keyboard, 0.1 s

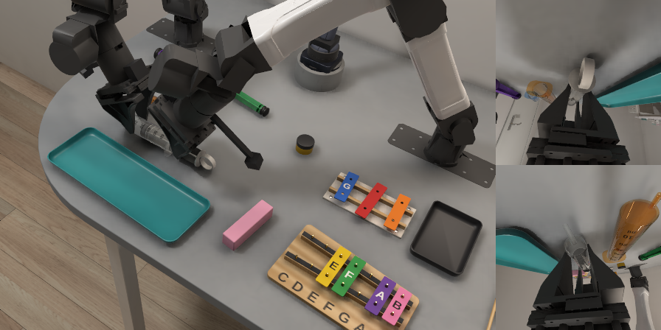R -159 667 711, 46 84 -30, 54 0 84, 31. L -67 671 651, -48 82 31, -55 0 -84, 23. Camera 1486, 5 73 68, 100 -7 0

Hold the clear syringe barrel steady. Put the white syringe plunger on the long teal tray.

R> x10 L> x13
